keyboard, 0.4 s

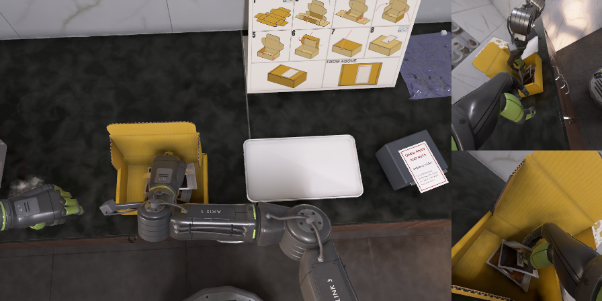R -139 934 266, 1 98 21, 5 -21 98, 8, tips 15 37 123, 23 59 125, 5 61 123, -10 43 56, -22 42 51. L -340 874 151, 20 98 9, -91 21 -36, 18, tips 15 -24 124, 15 -69 125, 7 -44 74, -10 -40 67, -22 -39 59. Base. Camera 1842, 1 94 33, 100 -1 0

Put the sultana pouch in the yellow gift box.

R> d2 w1 x8
